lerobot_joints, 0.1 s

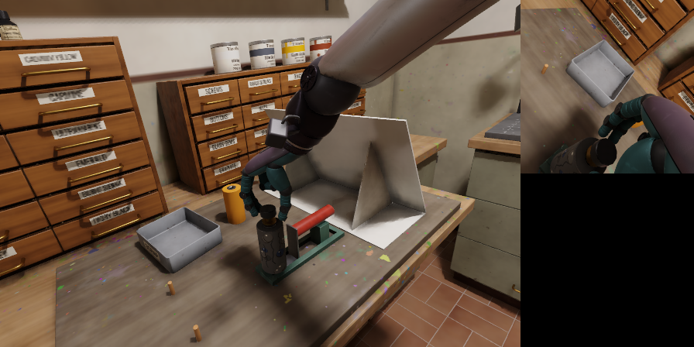R joints 7 6 8 116 23 24 -36, 493 56 1024, -1 0 -100, 95 32 -1, 39, tips 15 20 124, 24 74 125, 7 73 125, -10 40 66, -21 39 60. Torso joints 657. Base. Camera 164 295 1266, 76 -53 -38, -61 -79 -11
{"j1.pos": 6.6, "j2.pos": 6.0, "j3.pos": 8.0, "j4.pos": 116.4, "j5.pos": 23.5, "j6.pos": 24.5, "j7.pos": -36.3, "grip.pos": 40, "thumb_x.pos": 14.9, "thumb_y.pos": 19.9, "thumb_z.pos": 124.4, "index_x.pos": 23.7, "index_y.pos": 73.8, "index_z.pos": 125.0, "middle_x.pos": 6.6, "middle_y.pos": 73.5, "middle_z.pos": 125.0, "ring_x.pos": -9.8, "ring_y.pos": 40.0, "ring_z.pos": 65.8, "little_x.pos": -21.4, "little_y.pos": 38.7, "little_z.pos": 59.8, "t1.pos": 656.6, "forward.pos": 0.0, "left.pos": 0.0, "turn_left.pos": 0.0}

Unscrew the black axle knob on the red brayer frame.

{"j1.pos": -12.5, "j2.pos": 4.6, "j3.pos": -6.0, "j4.pos": 118.0, "j5.pos": -6.5, "j6.pos": 20.8, "j7.pos": 9.7, "grip.pos": 41, "thumb_x.pos": 14.8, "thumb_y.pos": 20.0, "thumb_z.pos": 124.4, "index_x.pos": 23.7, "index_y.pos": 73.9, "index_z.pos": 125.0, "middle_x.pos": 6.6, "middle_y.pos": 73.4, "middle_z.pos": 125.1, "ring_x.pos": -9.9, "ring_y.pos": 39.9, "ring_z.pos": 65.7, "little_x.pos": -21.2, "little_y.pos": 38.6, "little_z.pos": 59.8, "t1.pos": 657.1, "forward.pos": 0.0, "left.pos": 0.0, "turn_left.pos": 0.0}
